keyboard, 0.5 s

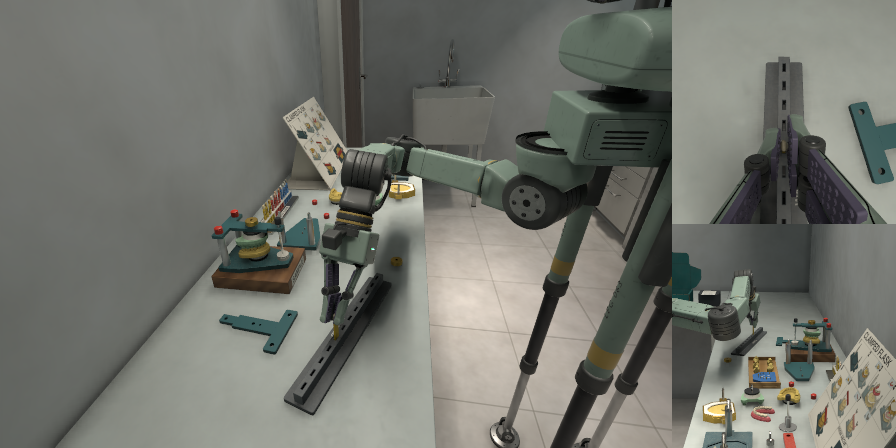R -24 417 447, -25 85 -46, -88 0 47, 6. Base. Camera 503, -3 48 88, 100 5 0

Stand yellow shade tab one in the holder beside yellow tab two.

> a5 r107 w9 e3 x6
